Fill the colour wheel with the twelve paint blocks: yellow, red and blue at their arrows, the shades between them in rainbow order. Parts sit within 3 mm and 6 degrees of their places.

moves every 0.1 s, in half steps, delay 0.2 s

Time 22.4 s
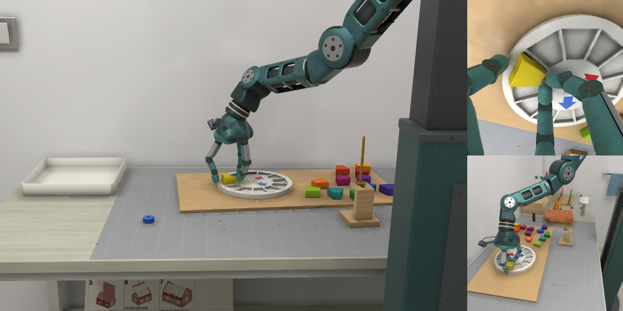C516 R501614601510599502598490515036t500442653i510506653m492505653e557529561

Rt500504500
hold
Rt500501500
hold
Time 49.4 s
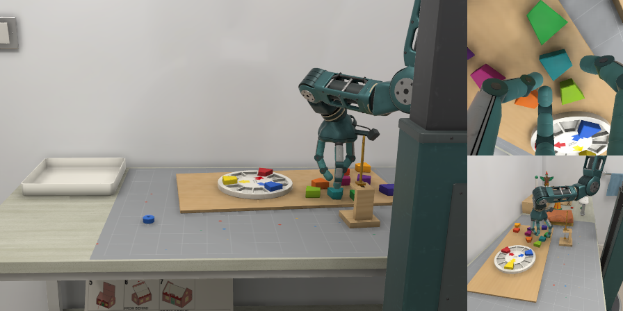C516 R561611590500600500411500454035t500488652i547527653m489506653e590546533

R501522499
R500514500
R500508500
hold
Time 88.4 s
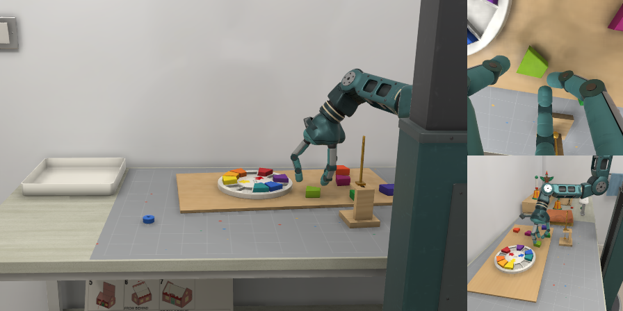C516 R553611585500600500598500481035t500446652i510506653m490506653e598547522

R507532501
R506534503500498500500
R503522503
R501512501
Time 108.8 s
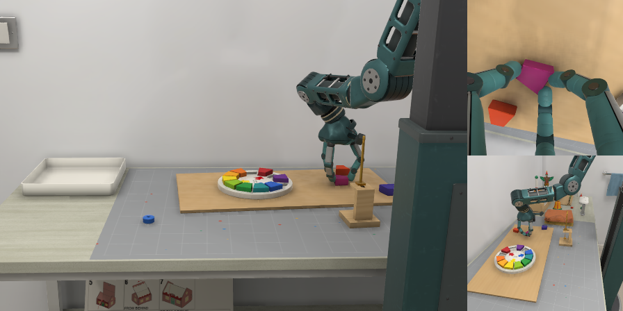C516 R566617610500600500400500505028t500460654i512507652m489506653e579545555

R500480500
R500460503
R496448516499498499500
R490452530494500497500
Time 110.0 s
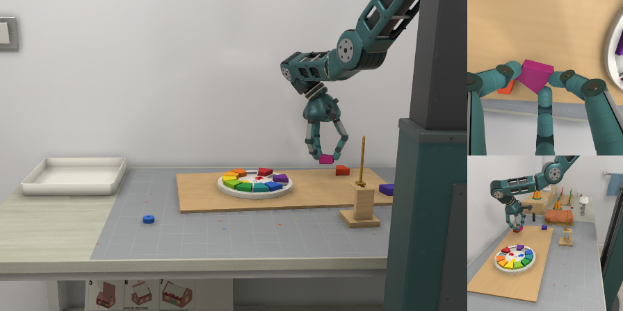C516 R556605622503600493407505537028t500460654i511507653m489507653e568529577

R453502479507612496500
R453502479506614497500
R454504478506612497500
R456504479506612500500
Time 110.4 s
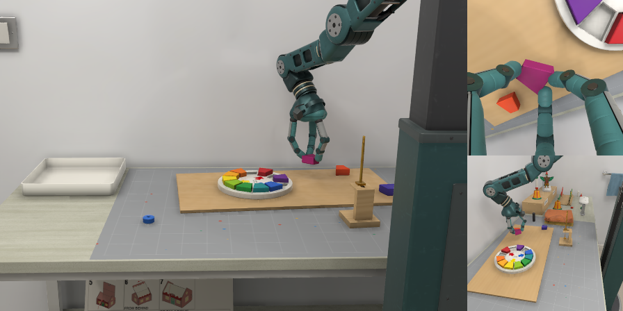C516 R547605621502600496450505587028t500460654i511507653m489507653e564518586

R455504484506610500500
R455506486504608501500
R455512492504602501500
R462516493503584503500
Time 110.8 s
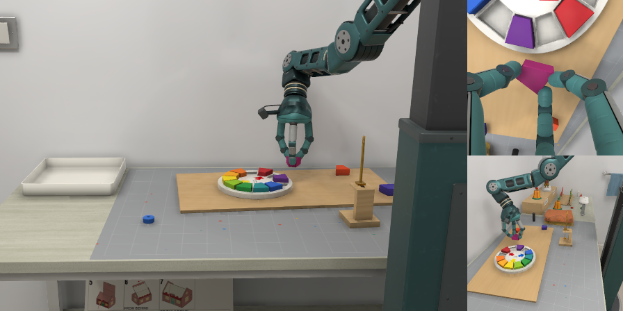C516 R537605617502600498526501596028t500460654i511507653m489507653e569528579

R476514496503554503500
R489510497503528503500
R497506500501512501500
hold
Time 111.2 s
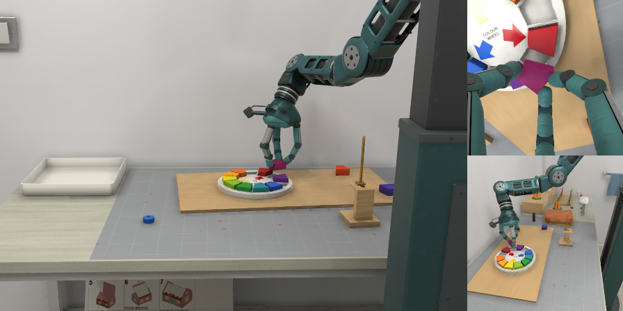C516 R529607616501600499575500566028t500460654i511507653m489507653e572535571

hold
hold
R501510499
R501520499
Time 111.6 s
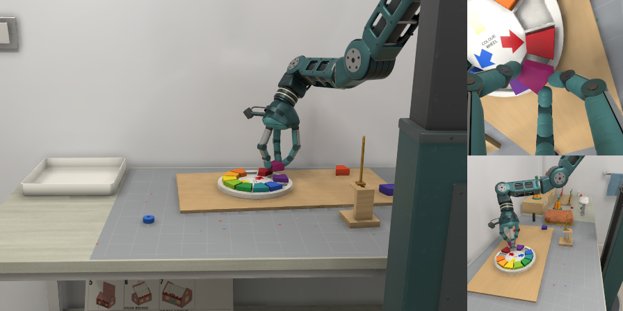C516 R529608616500600500579500562028t500460654i511507653m489507653e573536570

R500522500
R499516501501498501500
R499514501
R500512500
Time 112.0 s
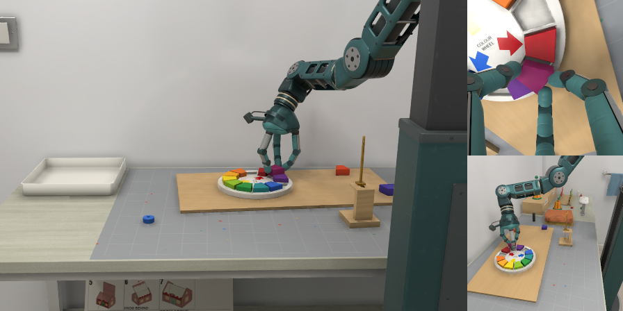C516 R529612615500600500579500562028t500460654i511507653m489507653e572535570

R501512499
R500510500
R500506500
hold
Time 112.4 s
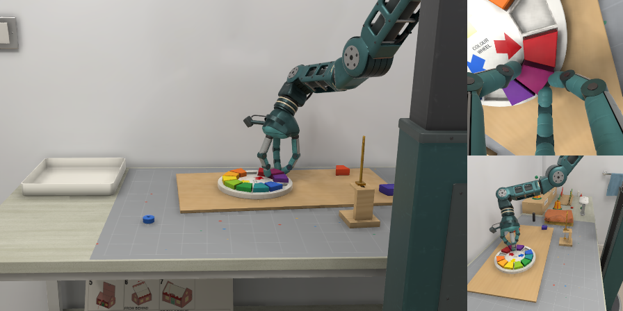C516 R529614615500600500578500562028t500460654i511507653m489506653e572535571

hold
R500500500t500488501i504502500m496502500
Rt500487501
Rt500486501
Rt500491499i503502500m497501500
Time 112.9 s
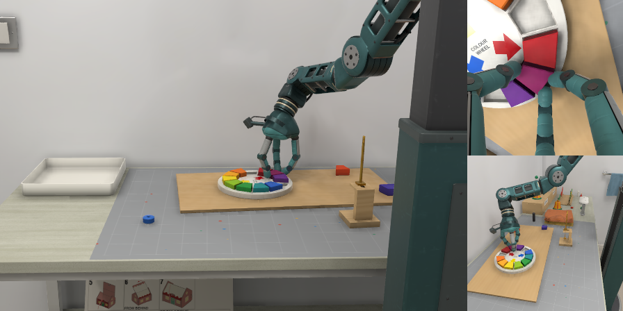C516 R529615615500600500578500562029t500458654i512507653m488507653e572534572

Rt500498498i501501500m499501500
Rt500502498
Rt500503499
hold
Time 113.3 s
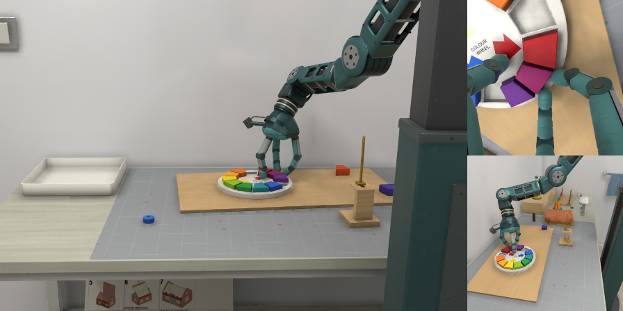C516 R529615615500600500578500562044t500445653i516509653m485509653e572534572

Rt500501500
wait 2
R501486501t500515500i517510500m483510500
R503474500
R507466498500502500500
R516468496499508499500
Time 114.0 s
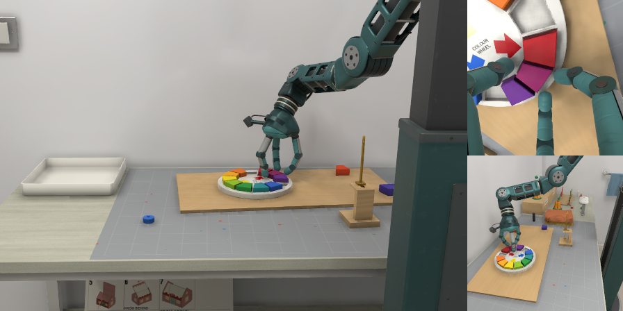C516 R529613616500600500578500562048t500455653i523513653m477513653e572535571

R542476488499520499500i502501500
R575488478500534500500
R609496469500548500500
R628498463500556500500
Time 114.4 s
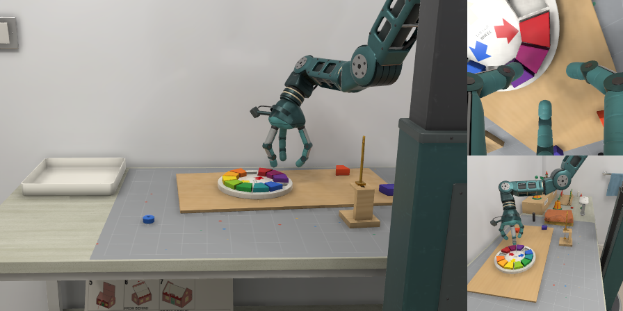C516 R535607614500600500584500555058t500462653i532519653m468519653e576539566

R635500462500560500500
R635502462500562497500
R637504463500562497500
R634506463500562497500
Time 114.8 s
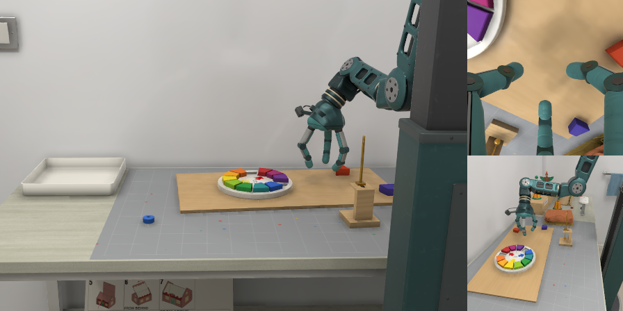C516 R561607607499600500598501518059t500462653i532519653m468519653e591549548

R625510466500558500500
R611514469499550499500
R579516479500536497500
R545516488500520497500
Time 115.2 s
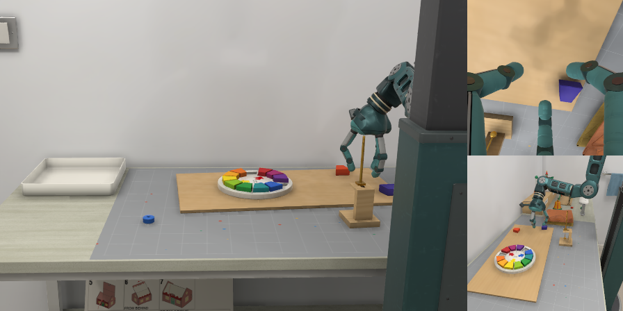C516 R587608599499600500597501476059t500462653i532519653m468519653e596552531

R518510498500508497500
R506504500
hold
hold
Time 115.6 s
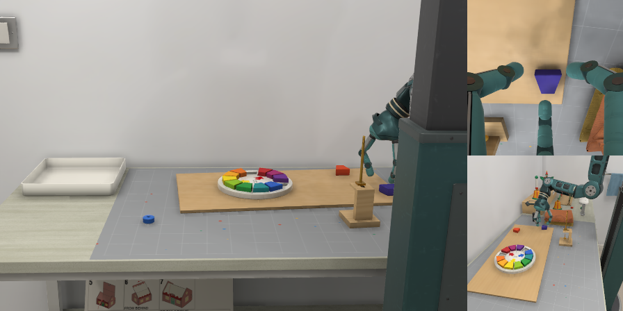C516 R595610597500600500593500463059t500462653i532519653m468519653e596552526

Rt500504502i497498501m493504500
hold
Rt500505501i497498501m493504500
Rt500508500i496498501m494504500
Rt500509500i496498501m494504500
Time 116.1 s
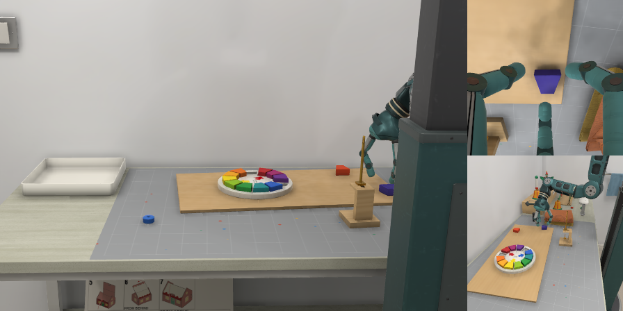C516 R595610597500600500593500463059t500465654i531518653m463521653e596552526

Rt500509499i495497500
Rt500510498i494497499
Ri494497499
Ri494497499
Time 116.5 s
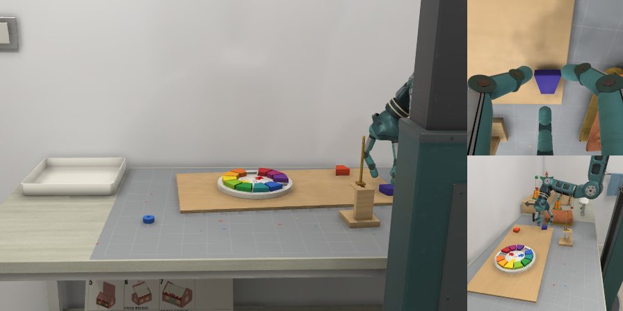C516 R595610597500600500593500463054t500475654i526515654m456525653e596552526

Ri495497500
Ri494497499
hold
R500504500
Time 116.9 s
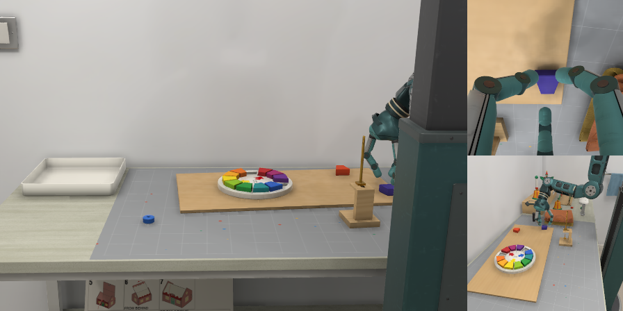C516 R595610597500600500593500463045t500482652i520511653m456526653e596552526

R503516503
R504530504
R506532503
R501524501
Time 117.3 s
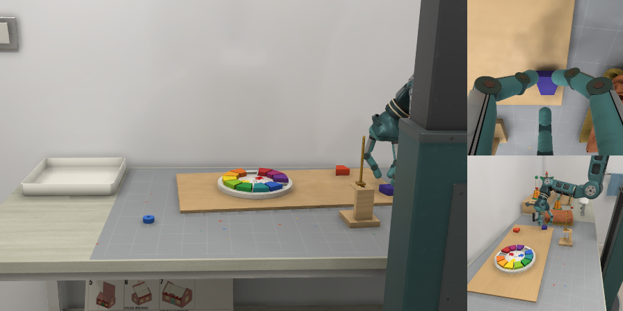C516 R596612597500600500593500463042t500482652i516509653m456526653e596552527

R500512500
hold
hold
hold
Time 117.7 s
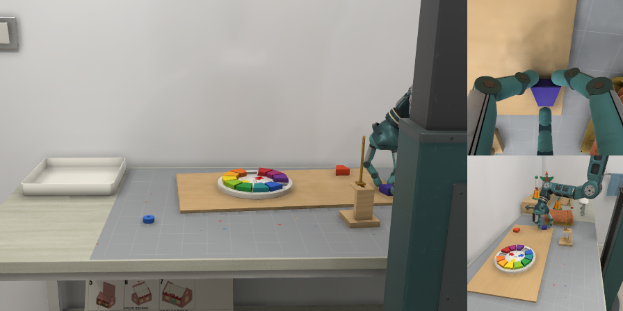C516 R596617597500600500593500463042t500482652i516509653m455526653e596552527

Rt500506500i496498500m508495499
hold
Ri496498500m507496500
Ri497498500m506497500
Rt500501500m505497501
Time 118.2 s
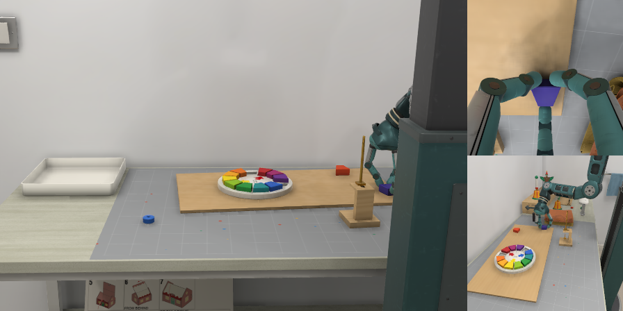C516 R596617597500600500593500463031t500487653i513507653m462522652e596552527

Rt500502500m506497500
Ri497499499m507496500
Rt500503499i496498498m508495498
Rt500503498i496497497
Rt500504497i495497497m508495498
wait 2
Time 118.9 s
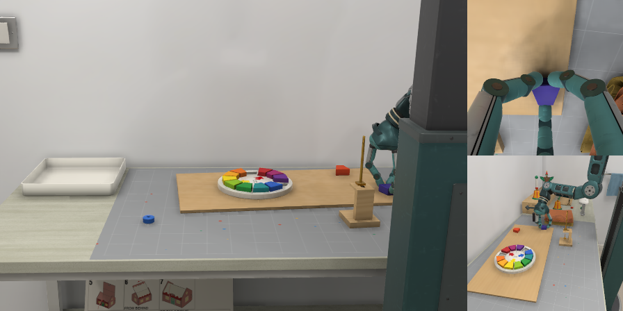C516 R596617597500600500593500463028t500488653i511506653m464521653e596552527

R500480500
R500460500
R500448500
R499452499500496500500
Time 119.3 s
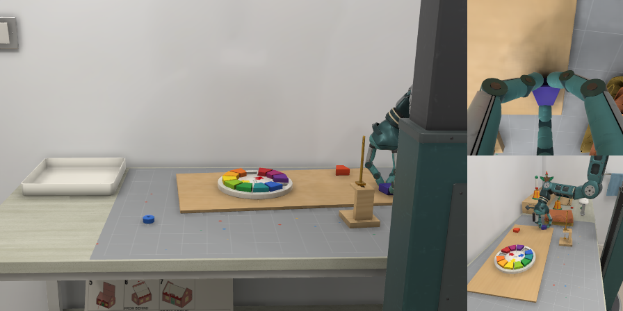C516 R596616597500600500593500463027t500488652i510506652m464521653e596552527

R492464500500486500500
R482480499501472499500
R466490498504446499500
R452496498507422498500
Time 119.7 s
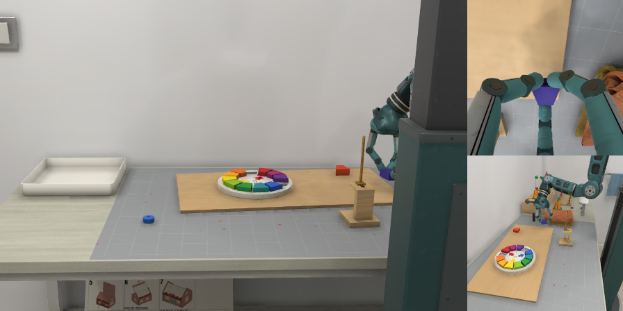C516 R595606597500600500594500467027t500488652i510506652m464521653e596552527

R442496496511408497500
R438494492517406497500
R436492491524406495500
R435490492531406491500
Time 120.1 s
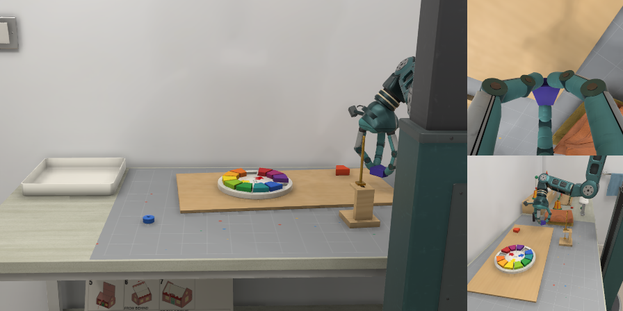C516 R587605597501600506599498515027t500488652i510506652m464521653e597552531

R436488491537406488500
R439488494542406485500
R443490495542402482500
R450492499541398478500
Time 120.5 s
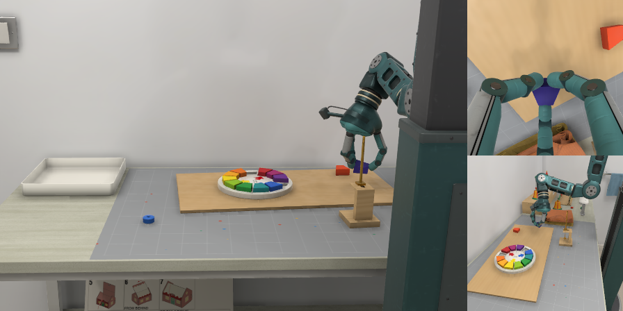C516 R573603596497596526568483572027t500488652i510506652m464521653e596552528

R456496502536394474500
R459498508532390470500
R461498509525388466500
R461498509519388460500
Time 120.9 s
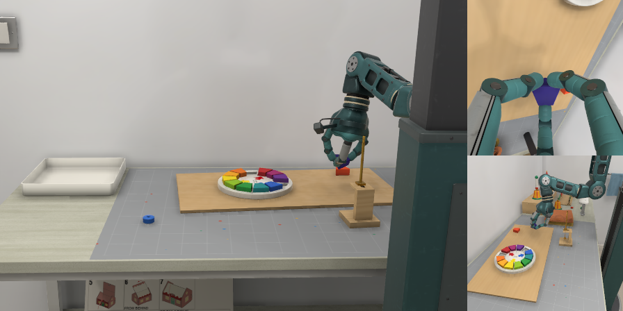C516 R563601596484587547502453588027t500488652i510506652m464521653e597552524

R458500509512390456500
R453504508506394453500
R448506505497398452500
R445510499488402449500
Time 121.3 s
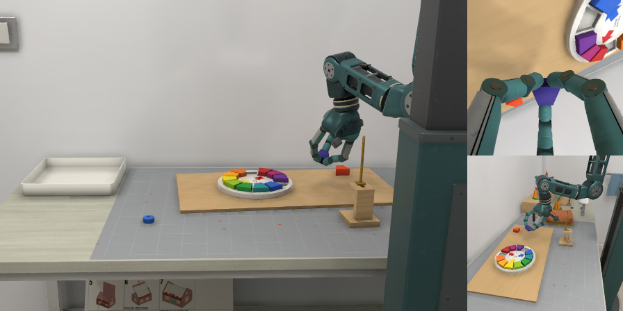C516 R554601598472587541429453552027t500488652i510506652m464521653e594552529

R441512495487406451500
R438516492485408458500
R442520491485414466500
R449522492486424475500
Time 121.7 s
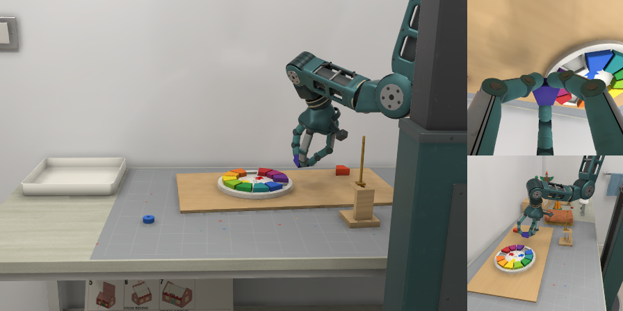C516 R543603597483597518402484490027t500488652i510506652m464521653e582550539

R465520491487448482500
R479514493491474489500
R491508497496490496500
hold
